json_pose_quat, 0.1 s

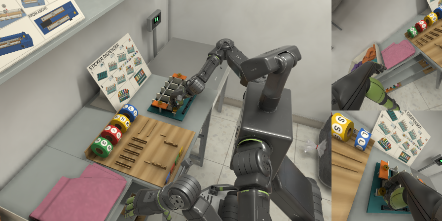R 415 -230 844, 0 -1 -100, 91 -42 0, 0, tips 12 42 121, 22 63 125, 5 50 120, -10 43 56, -22 42 51. L 309 437 1021, -1 0 -100, -100 0 1, 96, tips 15 12 123, 21 -106 124, 4 -106 125, -13 -107 122, -28 -104 102. Base. Camera 147 783 1792, 23 -70 -68, -95 -31 0
{"right": {"position": [0.415, -0.230, 0.844], "rotation": [0.003, 0.844, 0.537, -0.002], "gripper": 0.000, "thumb": [0.012, 0.042, 0.121], "index": [0.022, 0.063, 0.125], "middle": [0.005, 0.050, 0.120], "ring": [-0.010, 0.043, 0.056], "little": [-0.022, 0.042, 0.051]}, "left": {"position": [0.309, 0.437, 1.021], "rotation": [0.003, 0.707, -0.707, -0.003], "gripper": 0.096, "thumb": [0.015, 0.012, 0.123], "index": [0.021, -0.106, 0.124], "middle": [0.004, -0.106, 0.125], "ring": [-0.013, -0.107, 0.122], "little": [-0.028, -0.104, 0.102]}, "base": [0.000, 0.000, 0.000]}

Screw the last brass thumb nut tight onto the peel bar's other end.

{"right": {"position": [0.416, -0.222, 0.843], "rotation": [-0.001, 0.840, 0.543, 0.000], "gripper": 0.001, "thumb": [0.013, 0.040, 0.121], "index": [0.022, 0.065, 0.125], "middle": [0.006, 0.052, 0.120], "ring": [-0.010, 0.044, 0.056], "little": [-0.021, 0.042, 0.051]}, "left": {"position": [0.310, 0.438, 1.020], "rotation": [0.004, 0.707, -0.707, -0.003]}}
